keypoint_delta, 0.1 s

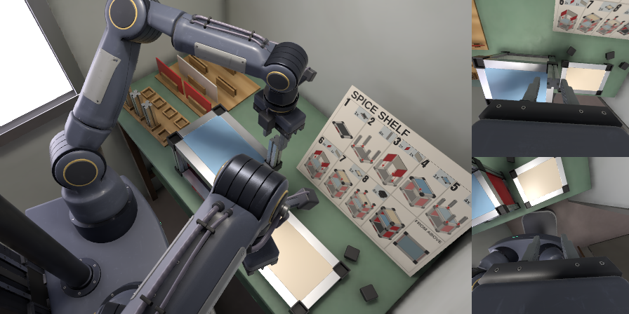R 16 601 193, 0 100 0, 41 0 -91, 42. L 91 695 491, 1 100 1, 64 0 -77, 42. Base. Camera 1746, 0 85 53, 100 0 0

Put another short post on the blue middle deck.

R500500500 L472477517501499500500499500 B500500500
